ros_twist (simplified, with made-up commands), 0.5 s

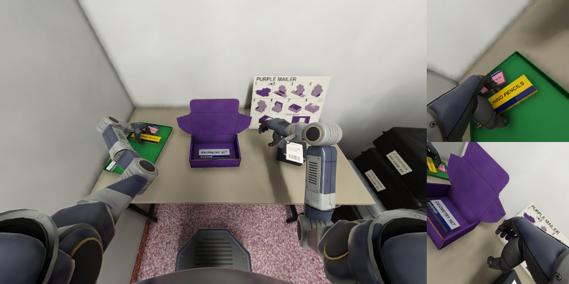R 507 -230 979, 19 8 -98, 90 38 21, 55, tips 15 12 124, 21 82 125, 4 82 125, -13 83 122, -27 85 109. L 638 400 819, 0 0 -100, -97 23 0, 59, tips 15 -10 125, 23 -84 125, 6 -84 125, -10 -40 66, -22 -39 59. Base. Head 0 52. Camera 109 0 1459, 61 0 -79, 0 -100 0

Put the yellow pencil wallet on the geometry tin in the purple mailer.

right_twist: {linear: {x: 0.000, y: 0.000, z: 0.000}, angular: {x: 0.00, y: 0.00, z: 0.00}}
right_gripper: {position: 0.055}
right_thumb: {thumb_x: 0.000, thumb_y: 0.000, thumb_z: 0.000}
right_index: {index_x: 0.000, index_y: 0.000, index_z: 0.000}
right_middle: {middle_x: 0.000, middle_y: 0.000, middle_z: 0.000}
right_ring: {ring_x: 0.000, ring_y: 0.000, ring_z: 0.000}
right_little: {little_x: 0.000, little_y: 0.000, little_z: 0.000}
left_twist: {linear: {x: 0.000, y: -0.001, z: -0.001}, angular: {x: 0.00, y: 0.00, z: 0.00}}
left_gripper: {position: 0.049}
left_thumb: {thumb_x: -0.001, thumb_y: -0.011, thumb_z: 0.000}
left_index: {index_x: 0.000, index_y: 0.010, index_z: 0.000}
left_middle: {middle_x: 0.000, middle_y: 0.009, middle_z: 0.000}
left_ring: {ring_x: 0.000, ring_y: 0.000, ring_z: 0.000}
left_little: {little_x: 0.000, little_y: 0.000, little_z: 0.000}
cmd_vel: {linear: {x: 0.000, y: 0.000}, angular: {z: 0.000}}
head: {pan: 0.00, tilt: 0.00}
